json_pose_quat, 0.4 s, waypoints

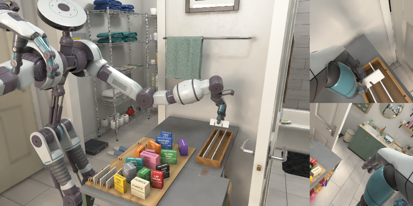R 405 -563 1390, 0 0 -100, 100 0 0, 119, tips 21 -14 152, 30 130 154, 6 130 155. L 902 316 952, -5 -24 -97, -18 -95 25, 0, tips 22 -49 154, 34 -69 154, 10 -67 155. Base. Camera 951 -1081 1490, -31 90 -29, 95 32 -1
{"right": {"position": [0.405, -0.563, 1.390], "rotation": [0.001, -0.707, -0.707, -0.001], "gripper": 0.119, "thumb": [0.021, -0.014, 0.152], "index": [0.030, 0.130, 0.154], "middle": [0.006, 0.130, 0.155]}, "left": {"position": [0.902, 0.316, 0.952], "rotation": [0.125, 0.988, -0.093, -0.013], "gripper": 0.000, "thumb": [0.022, -0.049, 0.154], "index": [0.034, -0.069, 0.154], "middle": [0.010, -0.067, 0.155]}, "base": [0.000, 0.000, 0.000]}

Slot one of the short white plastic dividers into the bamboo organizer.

{"left": {"position": [0.927, 0.343, 0.923], "rotation": [0.124, 0.989, -0.076, -0.005], "thumb": [0.023, -0.063, 0.149], "index": [0.033, -0.064, 0.153], "middle": [0.008, -0.060, 0.152]}}
